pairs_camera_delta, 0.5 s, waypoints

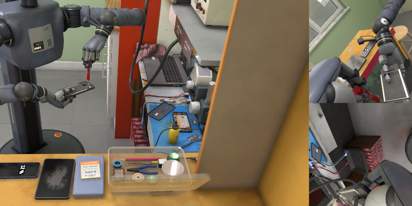R -355 -47 1447, 68 -48 56, 13 83 54, 2, tips 15 37 124, 20 54 125, 4 53 126, -12 49 120, -27 49 109. L -283 -163 1424, -16 90 40, 39 -31 87, 2, tips 15 -37 124, 24 -53 125, 7 -55 125, -11 -43 56, -22 -42 51. Camera 1711, 10 -83 -55

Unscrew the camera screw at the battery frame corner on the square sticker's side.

R: position x=+0 y=-1 z=+0 rotation rx=+0.1 ry=+0.1 rz=-0.2 grip=-2 thumb thumb_x=+2 thumb_y=+28 thumb_z=-12 index index_x=+0 index_y=-22 index_z=-11 middle middle_x=+0 middle_y=-4 middle_z=-2 ring ring_x=+1 ring_y=-5 ring_z=-2 little little_x=-1 little_y=+0 little_z=+0 | L: position x=+0 y=+3 z=+2 rotation rx=+0.2 ry=-0.3 rz=-0.3 grip=-2 thumb thumb_x=+0 thumb_y=-12 thumb_z=-4 index index_x=-1 index_y=+4 index_z=-1 middle middle_x=-1 middle_y=+8 middle_z=-4 ring ring_x=+1 ring_y=+0 ring_z=+1 little little_x=+1 little_y=+1 little_z=+1
